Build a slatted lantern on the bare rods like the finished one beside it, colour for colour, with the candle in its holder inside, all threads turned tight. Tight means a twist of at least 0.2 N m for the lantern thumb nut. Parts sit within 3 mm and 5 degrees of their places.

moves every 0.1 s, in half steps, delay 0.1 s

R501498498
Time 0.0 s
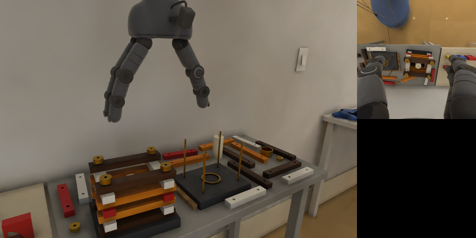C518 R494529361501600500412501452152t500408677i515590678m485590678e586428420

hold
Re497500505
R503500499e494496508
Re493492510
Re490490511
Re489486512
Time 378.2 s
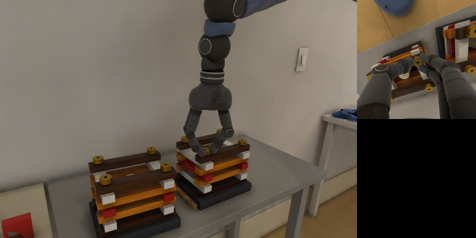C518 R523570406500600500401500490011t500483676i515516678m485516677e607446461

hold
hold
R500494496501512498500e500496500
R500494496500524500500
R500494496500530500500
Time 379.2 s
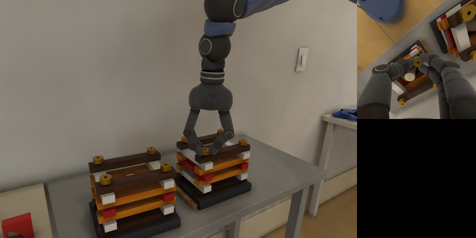C518 R523570406499600500401499515011t500483676i515516678m485516678e607447462

R500494496501526498500e499502502
R500494496500530500500
R502494496500528500500
R502494496500518500500
hold
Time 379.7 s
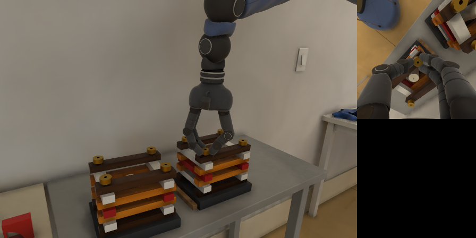C518 R523570406499600500406499535011t500483676i515516678m485516678e607448462

hold
Rt500522490i500483493m500483493
Rt500508497i500494498m500494498
Rt500499500i500501500m500501500
R501496498t500498500i500502500m500502500
Rt500497500i500503500m500502500
Rt500496500i500504500m500503500
Rt500490500i500510499m500508499
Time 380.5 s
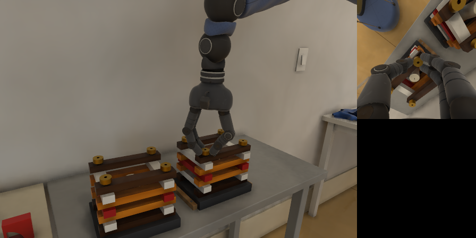C518 R523570405500600500407500536017t500480676i515519679m485520678e607448462

Rt500493500i500511499m500508499
Rm500505500
Rt500499500i500502500
hold
Ri500497500
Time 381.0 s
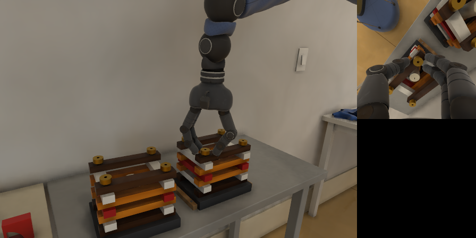C518 R523570406500600500407500536033t500472676i515529678m485527678e607448462

Ri500498500
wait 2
R499494497500484500500e504492497
R501492498500464500500
R501494498500438500500
R500496500503418499500e501494498
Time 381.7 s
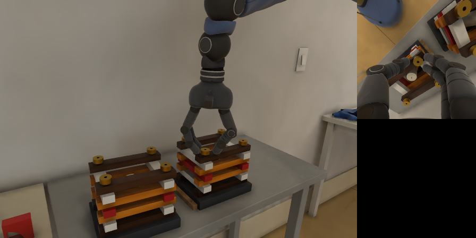C518 R523569406500600500402500518032t500472676i515527678m485527678e607446461

R497498501503410499500
R496498498502408501500e500488496
R498498499500406500500
R498496499500406500500
R496498498502406501500t500504500i500496500m500495500e500490496
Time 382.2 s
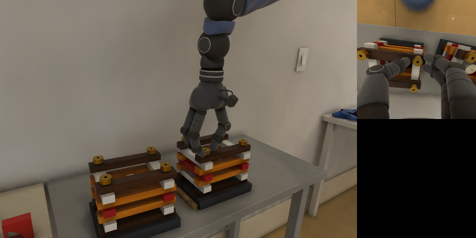C518 R522570406500600500428500430032t500472676i515527678m485527678e607443460

R496496498502408501500
R497496496503408499500t500504500i500495500m500495500
R499500497501424498500t500504500i500495500m500495500e496496498
R499502497500448500500t500504500i500496500m500495500
R499500497500474500500t500504500i500495500m500495500
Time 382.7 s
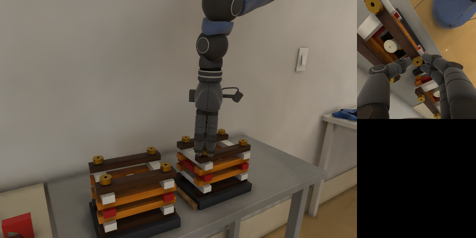C518 R521570406500600500494500400020t500478676i515521678m485520678e605440459

Rt500504500i500495500m500495500
Rt500501500m500495500
R500498496500502500500t500502499i500498499m500498499
R502498496500514500500t500513495i500490496m500490496
R501498498500528500500t500525489i500482492m500482492
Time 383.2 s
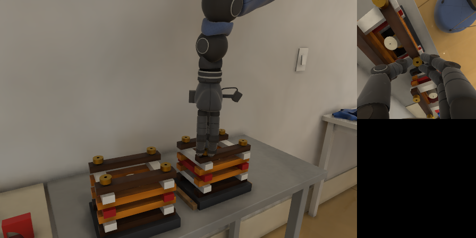C518 R522570406500600500496500400015t500479676i515518678m485517678e605440459

R501498498500536500500t500529485i500478490m500478490e504506505
R502496496500538500500
R500496496502538501500t500527486i500478491m500478490
R500496496500536500500i500479491m500477490
R500496496500526500500i500480491
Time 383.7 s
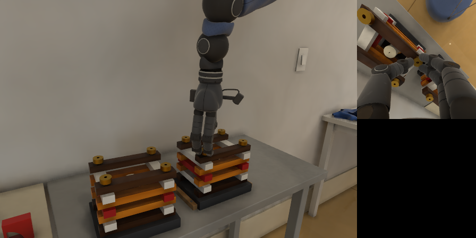C518 R522570406500600500464500407011t500482675i515515677m485516678e605441459

hold
hold
R499498497500516500500i500481492m500474488
R499498497500526500500e505504503
R497498496499530502500
